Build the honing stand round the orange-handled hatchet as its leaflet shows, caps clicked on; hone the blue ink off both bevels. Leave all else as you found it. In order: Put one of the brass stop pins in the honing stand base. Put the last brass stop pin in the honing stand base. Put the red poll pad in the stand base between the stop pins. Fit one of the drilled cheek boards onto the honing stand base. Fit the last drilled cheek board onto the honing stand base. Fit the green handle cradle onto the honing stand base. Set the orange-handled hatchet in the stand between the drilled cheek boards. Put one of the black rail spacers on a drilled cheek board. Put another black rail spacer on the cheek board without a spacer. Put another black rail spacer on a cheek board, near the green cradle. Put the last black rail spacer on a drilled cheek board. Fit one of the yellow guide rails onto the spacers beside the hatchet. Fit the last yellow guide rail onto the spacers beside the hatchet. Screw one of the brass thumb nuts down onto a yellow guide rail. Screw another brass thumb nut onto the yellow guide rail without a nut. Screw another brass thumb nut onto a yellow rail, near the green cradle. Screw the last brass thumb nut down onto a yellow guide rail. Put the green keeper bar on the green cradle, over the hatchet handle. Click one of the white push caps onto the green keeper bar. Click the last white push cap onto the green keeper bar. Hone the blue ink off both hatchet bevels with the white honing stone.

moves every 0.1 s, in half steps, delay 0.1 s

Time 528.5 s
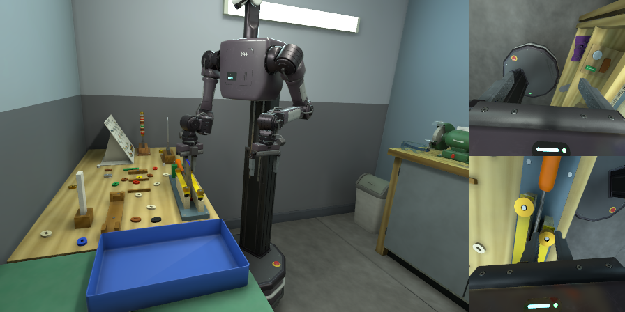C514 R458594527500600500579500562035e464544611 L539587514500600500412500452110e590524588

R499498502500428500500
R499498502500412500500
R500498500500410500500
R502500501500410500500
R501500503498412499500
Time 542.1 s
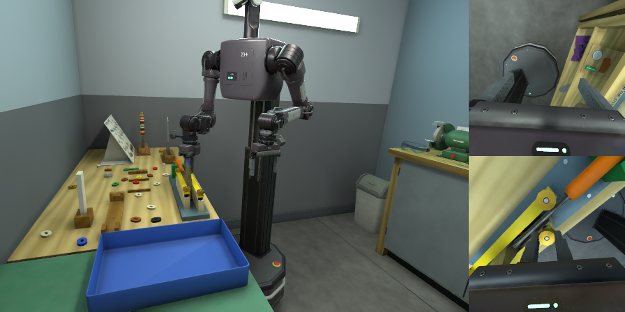C514 R458594527500600500550500587025e466544612 L539587514500600500412500452110e590524587

R501498503500592500513
R501498503500554500500
R501498503500510500500
R501498503500458500500
R501498503500418500500
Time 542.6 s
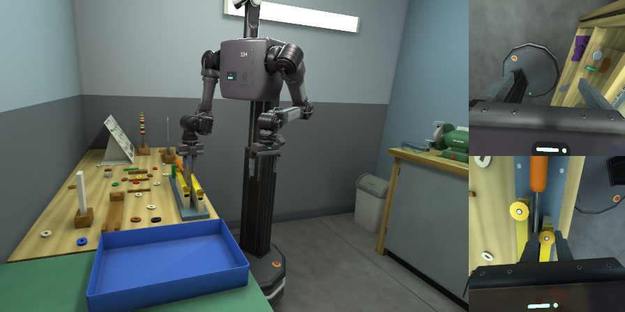C514 R458594527500600500584500555038e464544611 L539587514500600500412500452110e590524587

R499500502500402500500
R499500502500400500500
R501498503500402500500
R502498501500402500500
R502498501498400499500
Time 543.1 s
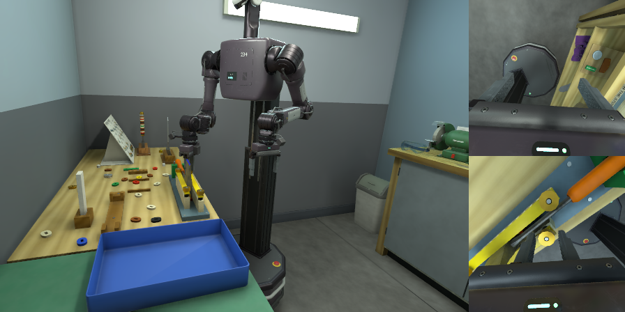C514 R458594527500600500497500600038e468544614 L538587514500600500412500452110e590524587

R501500503498402499462
R501500503500402500500
R502498501500408500500
R500498500500444500500
R499500502500482500500
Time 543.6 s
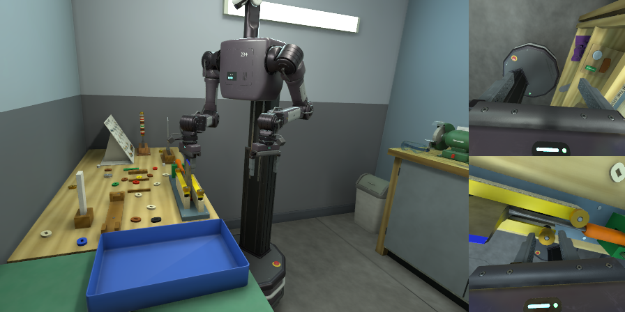C514 R458594527501600500427500568034e472545616 L539587514500600500412500452110e590524587

hold
hold
hold
hold
R501500503500542500500
R501500503500584500500
